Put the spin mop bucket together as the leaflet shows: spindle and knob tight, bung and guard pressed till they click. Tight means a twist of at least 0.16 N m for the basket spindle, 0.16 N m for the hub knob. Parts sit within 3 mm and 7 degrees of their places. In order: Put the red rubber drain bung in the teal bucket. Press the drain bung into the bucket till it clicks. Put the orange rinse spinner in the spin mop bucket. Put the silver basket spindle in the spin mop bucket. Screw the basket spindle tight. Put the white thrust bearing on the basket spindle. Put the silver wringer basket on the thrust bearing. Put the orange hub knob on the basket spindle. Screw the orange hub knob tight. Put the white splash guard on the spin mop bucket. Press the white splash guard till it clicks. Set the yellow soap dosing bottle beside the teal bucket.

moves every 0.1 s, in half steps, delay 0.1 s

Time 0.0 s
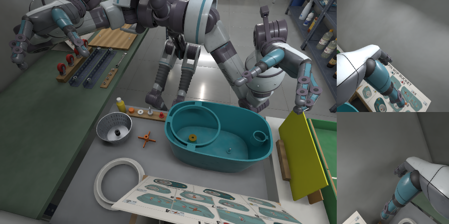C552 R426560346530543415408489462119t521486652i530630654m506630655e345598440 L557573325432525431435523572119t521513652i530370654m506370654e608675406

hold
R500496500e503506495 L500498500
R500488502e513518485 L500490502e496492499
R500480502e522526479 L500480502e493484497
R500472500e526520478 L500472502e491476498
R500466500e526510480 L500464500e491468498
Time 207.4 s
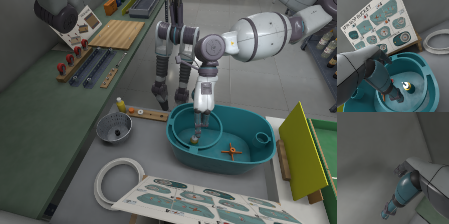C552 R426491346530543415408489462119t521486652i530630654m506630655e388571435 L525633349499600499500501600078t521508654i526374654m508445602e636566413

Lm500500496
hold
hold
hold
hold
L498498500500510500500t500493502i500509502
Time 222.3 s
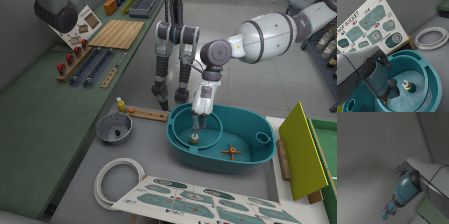C552 R426491346530543415408489462119t521486652i530630654m506630655e388571435 L526635348501600498521501598019t524470633i525415635m509445593e638563415

L500498500
hold
hold
Lt500501504i500497505m499500503
Lt500511513i500485515m499497521
Lt502525520i503469519m498477547
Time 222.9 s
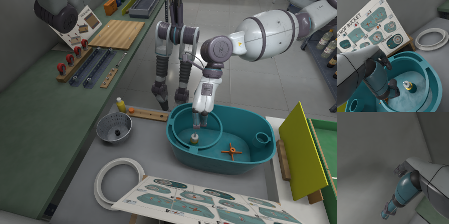C552 R426491346530543415408489462119t521486652i530630654m506630655e388571435 L526633348502600499521501598021t524471635i525412639m508446595e639562414

Lt500536516i506467513m500447556
Lt499532506i506476504m501435539
Lt496518499i506490499m502454515
Lt497508498i503494499m502471501
Li502496499
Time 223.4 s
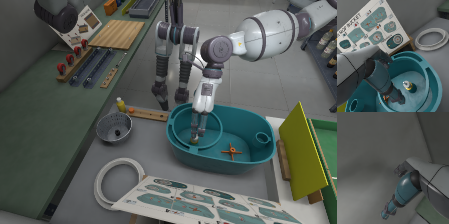C552 R426491346530543415408489462119t521486652i530630654m506630655e388571435 L526633348502600499521501598114t523511653i532374655m508380656e639562414

hold
Lm500498499
hold
L496496501500506500500t500497501i500503501m500504500
L489488504500514500500t500494501i500507501m500507500
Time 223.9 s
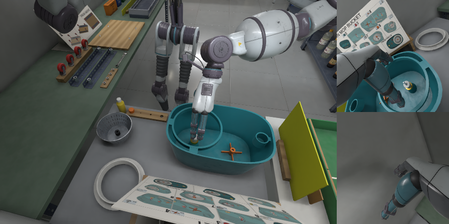C552 R426491346530543415408489462119t521486652i530630654m506630655e388571435 L526633348502600499521501598119t521513652i534370654m509370655e639562414

L461484510500518500500t500491501i500510501m500510500
L426490516500514500500t500490501i500510500m500510500
L398496520502510500500t500490500i500509500m500511500e433554455
L388500520502508500500t500489500i500510500m500511500e420558450
L387498518500506500500t500490500i500510500m500511500e414558451
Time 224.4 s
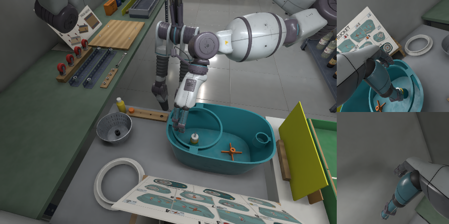C552 R426490346530543415408489462119t521486652i530630654m506630655e388570435 L506631352501600499534500594090t522497654i533387655m509387655e627571406

L388502522500504500500t500490500i500510500m500511500e408560454
L390500522498504500500t500490500i500510500m500511500e405554457
L390498520498504500500t500490500i500510500m500511500e404548462
L390500520500506500500t500491500i500511500m500511500e401544466
L390500520t500491500i500511500m500511500e397538469
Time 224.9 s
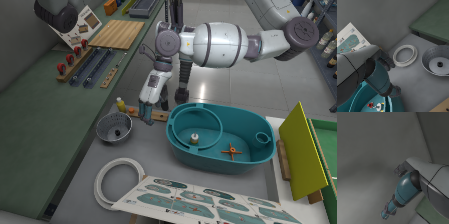C552 R427491346530543415408489462119t521486652i530630654m506630655e388571435 L480631357501600499537501593061t521484654i533402655m509403655e607583397

L390500520500504500500t500491500i500511500m500511500e398534473
L390502522500506502500t500491500i500506500m500505500e396532475
L392508521500506502500t500495500m500501500e400528481
L398520520498506500500t500498499i500504499m500503499e406526490
L407536516498508500500i500503500m500502500e418526499
